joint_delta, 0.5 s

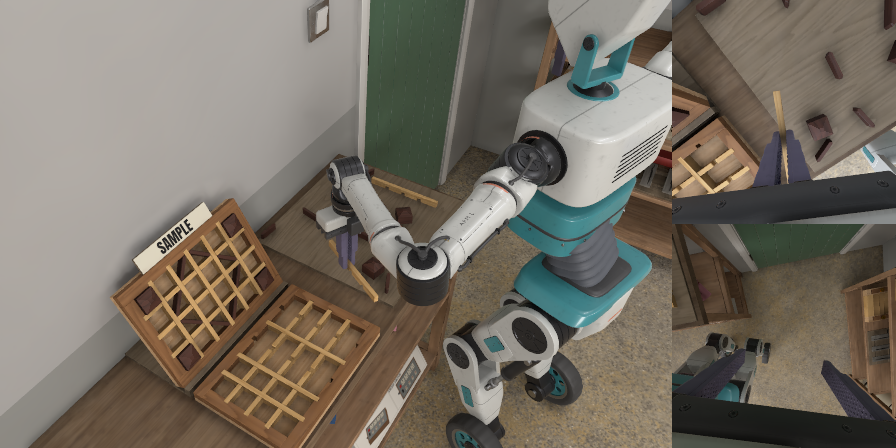R joints -2 116 32 122 -52 99 -137, 297 -326 317, 0 0 -100, 0 -100 0, 128. L joints 114 105 -116 122 -96 90 10, 287 466 82, 0 -1 -100, -16 -99 1, 9. Torso joints 328. Base. Camera -425 1073 1070, 57 -46 -68, -63 -78 0

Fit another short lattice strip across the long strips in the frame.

R499499499502498499501500 L508588541342474527467491 T501 B500500500
